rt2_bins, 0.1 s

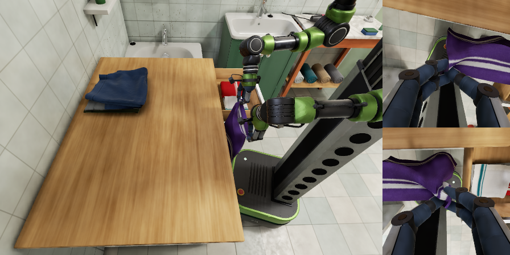R 321 -1 941, 1 0 -100, 38 -93 1, 0, tips 0 -10 145, 12 4 146, -12 4 146. L 259 194 939, 0 0 -100, 41 -91 0, 0, tips 0 6 144, 12 -3 146, -12 2 144. Base. Camera 380 705 1564, 15 -60 -78, -96 -28 3

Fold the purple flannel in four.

0 128 128 128 128 128 128 255 128 128 128 128 128 128 128 128 128 128 128 128 128 128 128 255 128 128 128 128 128 128 128 128 128 128 128 128
